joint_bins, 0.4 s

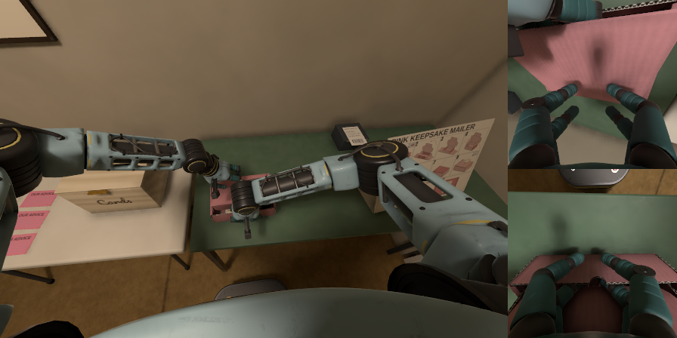R joints 66 19 -107 100 51 -72 4, 379 -17 55, 17 0 -98, 2 100 0, 22, tips 19 -19 131, 19 19 131, -19 19 132, -19 -19 131. L joints 92 24 -125 95 83 -33 -19, 489 26 123, 19 -34 -92, 10 94 -33, 39, tips 19 27 131, 19 -28 131, -19 -28 131, -19 28 131. Torso joints 794. Base. Head -8 55. Camera 126 -10 703, 57 -8 -82, -14 -99 0

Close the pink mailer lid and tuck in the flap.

138 133 123 171 114 106 161 49 128 128 128 128 128 128 128 128 128 128 128 128 127 127 128 127 127 129 128 97 128 130 128 128 128 128 128 128 128 128 128 128 127 128 128 128 128 128
